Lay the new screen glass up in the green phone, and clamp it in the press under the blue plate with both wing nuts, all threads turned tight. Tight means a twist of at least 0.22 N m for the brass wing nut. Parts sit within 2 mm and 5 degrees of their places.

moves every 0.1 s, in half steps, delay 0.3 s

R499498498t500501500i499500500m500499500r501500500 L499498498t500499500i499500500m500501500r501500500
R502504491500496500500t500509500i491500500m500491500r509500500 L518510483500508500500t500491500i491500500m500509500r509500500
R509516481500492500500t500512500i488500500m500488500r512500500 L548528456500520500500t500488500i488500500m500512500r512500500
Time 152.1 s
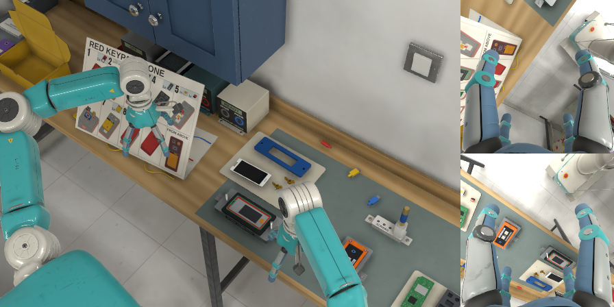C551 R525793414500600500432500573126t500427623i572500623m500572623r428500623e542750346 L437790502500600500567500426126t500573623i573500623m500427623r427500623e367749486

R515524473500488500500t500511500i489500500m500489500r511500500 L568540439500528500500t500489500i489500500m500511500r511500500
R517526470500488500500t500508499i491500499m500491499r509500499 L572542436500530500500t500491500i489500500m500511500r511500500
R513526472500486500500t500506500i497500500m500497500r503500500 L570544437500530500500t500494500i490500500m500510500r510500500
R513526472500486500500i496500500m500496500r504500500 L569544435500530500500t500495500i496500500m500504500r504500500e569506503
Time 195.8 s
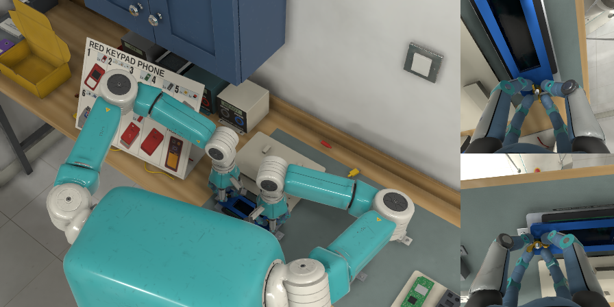C551 R515844469500600500507500600020t500484623i517500623m500517623r484500623e581799444 L484843494500600500469500405019t500516623i517500623m500484623r484500623e420763516

R499488498502578499500 L497488497500578500500
R498468499502518499500 L497470497500518500500
R498466499500460500500i499500499 L499466498500460500500
R499480498500418500500r500500499 L500480500500418500500r499500500
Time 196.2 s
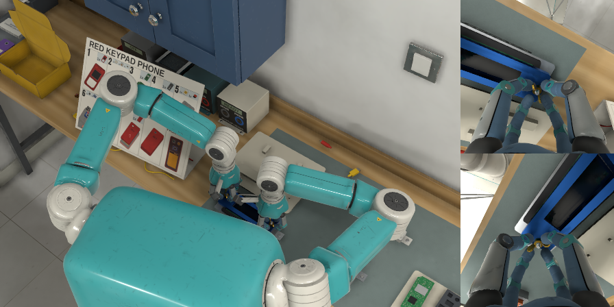C551 R515844469500600500577500564020t500484623i517500624m500517623r485500623e582798444 L484843494500600500410500456019t500516623i516500623m500484623r484500623e420765517

R500494500500396500500r499500500 L500494500500396500500i501500500
R500498500499388498500 L500496500502388499500r499500500e505482495
R500498500499388498500 L499496498502388499500
R499496498500388500500 L499498496500388500500
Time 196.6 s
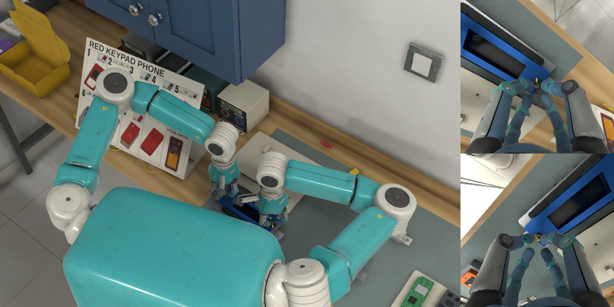C551 R515839469500600500549500587020t500484623i516500623m500517623r485500623e582794445 L484839494500600500432500427019t500516623i515500623m500484623r484500623e419762516

R499498498500390500500 L499498498500388500500e503484495
R499498498500388500500 L500498500500388500500
R499498498500388500500 L499496498500388500500
R500496500500388500500 L499496498500390500500
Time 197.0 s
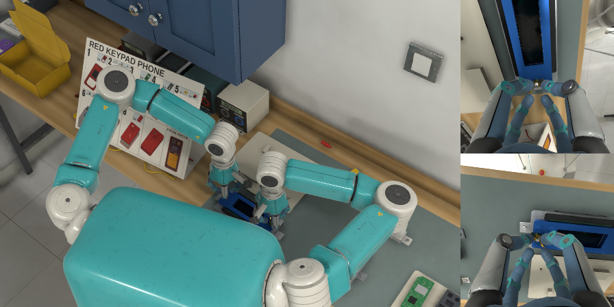C551 R515839469500600500468500595020t500484623i516500623m500517623r484500623e582792446 L484839494500600500509500400019t500516623i516500623m500484623r483500623e420759516

R500496500499388498500 L499498498500388500500e506480492
R499498498499390498500 L499498498500388500500
R497498497500388500500 L499496498502388499500
R498498499500388500500 L499496498502388499500
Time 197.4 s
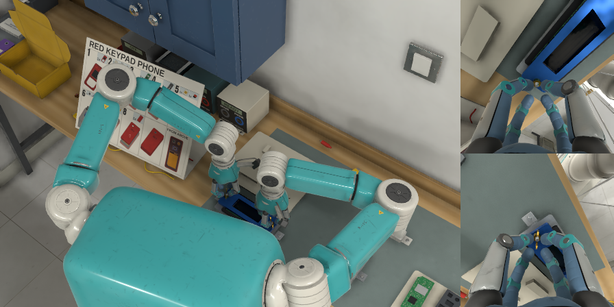C551 R515839469500600500408500539020t500484623i516500623m500517623r484500623e582790445 L484839494500600500580500440019t500516623i516500623m500484623r483500623e421756514

R499498498502388499500 L499498498500390500500e507478490
R499496498502388499500 L499498498500390500500
R499496498499388498500 L499496498500388500500
R500498500499388498500 L499496498500388500500
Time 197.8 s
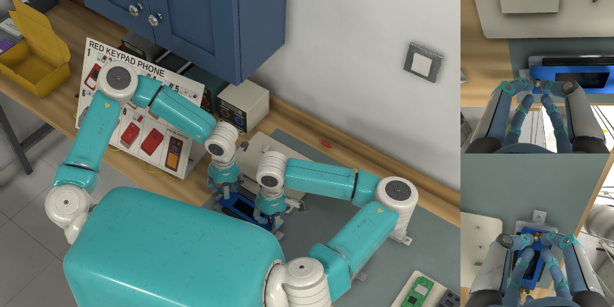C551 R515839469500600500409500459020t500484623i516500623m500517623r484500623e582788446 L484839494500600500598500519019t500516623i516500623m500484623r483500623e422751512

R500498500500388500500 L500498500500388500500e510476485
R499498498500390500500 L500498500500388500500
R499496498500388500500 L499496498500388500500
R499496498500388500500 L499496498500388500500
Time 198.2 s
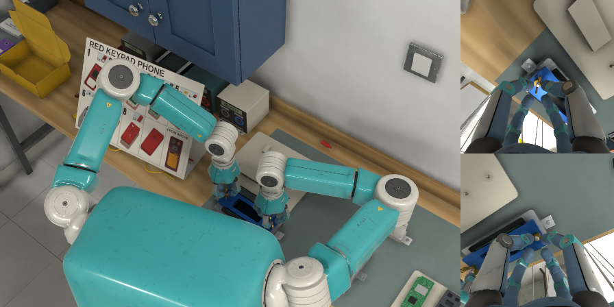C551 R515839469500600500470500405020t500484623i516500623m500517623r484500623e582787446 L484839494500600500552500586019t500516623i516500623m500484623r483500623e424747510

R499498498499390498500 L499498498500390500500
R499498498499388498500 L499498498500390500500e521468471
R499498498500412500500 L499496498500414500500
R499498498500458500500 L499496498500458500500
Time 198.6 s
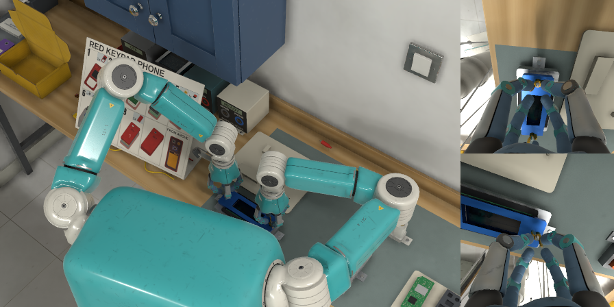C551 R515839469500600500550500414020t500484623i516500623m500517623r484500623e583785446 L484839494500600500471500596019t500516623i516500623m500484623r483500623e427741506

hold
R498496501
hold
R501506498502510501500 L499506498502508499500
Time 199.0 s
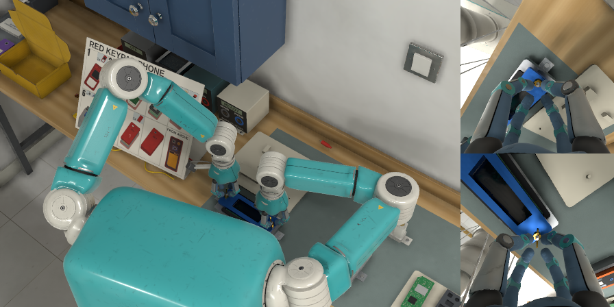C551 R515839469501600500586499449020t500484623i516500623m500517623r484500623e582784446 L484839494500600500429500570019t500516623i516500623m500484623r483500623e430736501

R499526498502524501500 L499524498502524499500
R499528498500552500500 L499528498500552500500
R500514500500584500500 L500514500500584500500
R500502500500604500500 L500500500500604500500
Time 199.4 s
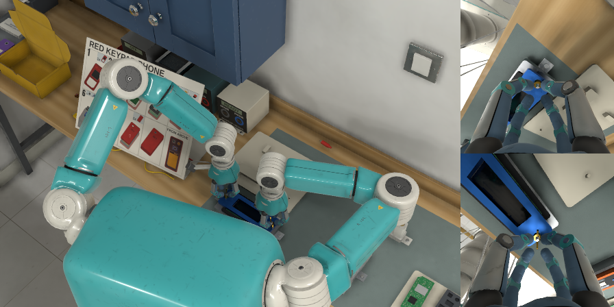C551 R515840469500600500583500444020t500484623i516500623m500517623r484500623e583785446 L484840494500600500432500573019t500516623i516500623m500484623r483500623e430737502

R499498498500610500500 L499498498500610500500
R499498498501612502500 L499498498500612500500
R499498498501612502500m500499500 L499496498502612499500t500499500
R499496498500612500500 L499498498502612499500
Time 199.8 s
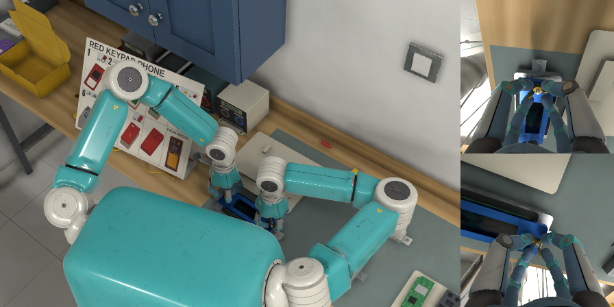C551 R515844469500600500533500406020t500483623i516500623m500517623r484500623e582789446 L484843494500600500490500600020t500517623i516500623m500483623r483500623e429743506

R499496498500612500500 L499498498500612500500
R499498498500612500500 L499498498500610500500m500501500
R501498498500612500500 L499498498500610500500t500499500
R501498498500612500500 L499498498500612500500e494516508
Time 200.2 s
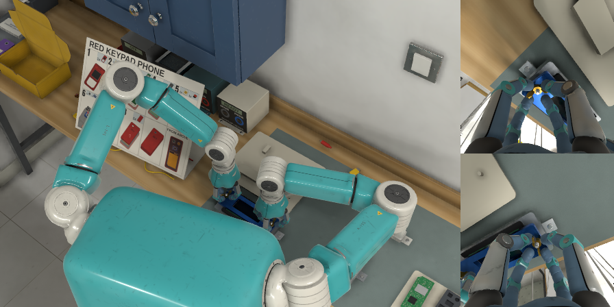C551 R515843469500600500452500412020t500483623i516500623m500516624r484500623e582792445 L484843494500600500567500574020t500517623i516500623m500483623r483500623e426749510

R499498498500612500500 L499496498500612500500
R499498496500610500500 L499498498500612500500
R499496496501612502500t500501500 L499498498500612500500
R499496496501612502500 L499498498500612500500e495512505
